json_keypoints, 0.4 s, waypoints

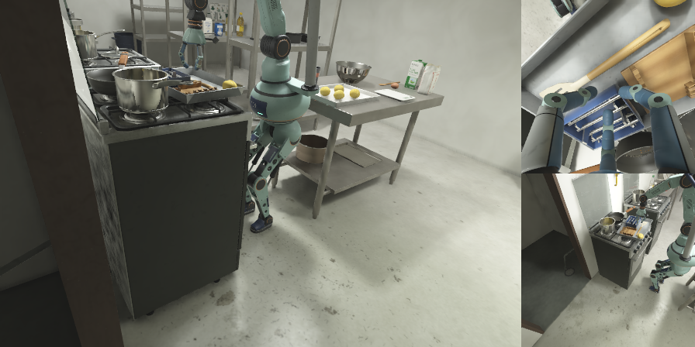R 428 13 1013, 6 2 -100, 84 54 7, 38, tips 0 -27 147, 23 13 146, -23 13 146. Base. Camera 1078 1317 1314, -56 -67 -49, -80 60 10
{"arm": {"points": [420.2, 10.2, 1132.6, 403.8, -2.5, 1011.0, 452.1, 28.5, 1014.8], "thumb": [0.0, -26.8, 146.8], "index": [23.3, 13.1, 146.2], "middle": [-23.3, 13.5, 146.4]}, "base": [0.0, 0.0, 0.000]}

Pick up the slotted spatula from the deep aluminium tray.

{"arm": {"points": [397.0, 30.6, 1118.1, 384.9, 6.7, 997.6, 413.3, 57.1, 998.6], "thumb": [0.0, -27.5, 146.7], "index": [23.5, 13.1, 146.1], "middle": [-23.3, 13.6, 146.3]}, "base": [-0.1, 0.0, 0.000]}
